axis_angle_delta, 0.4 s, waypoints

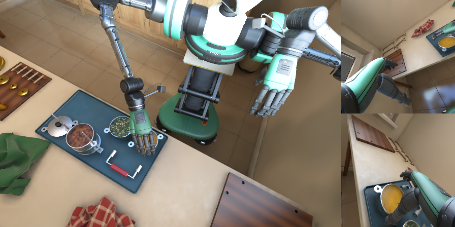R 579 -155 71, 17 12 -98, 81 55 21, 96, tips 16 -21 118, 21 116 118, 4 116 120, -13 116 116, -28 110 98. L 416 152 299, 0 0 -100, -100 0 0, 96, tips 15 12 123, 21 -106 124, 4 -106 125, -13 -107 122, -28 -104 102. Base. Camera 794 -42 710, -48 -8 -87, -30 95 7

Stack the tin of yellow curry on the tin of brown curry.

right position: 0.0 0.0 -3.4; rotation: 0.49 0.84 0.24 0.1; gripper: 9.6; thumb: 0.0 0.8 0.5; index: 0.0 -0.8 0.5; middle: 0.0 -0.8 0.5; ring: 0.0 -0.9 0.5; little: 0.0 -1.2 0.7
left position: 0.0 0.0 0.0
base: 0.0 0.0 0.0
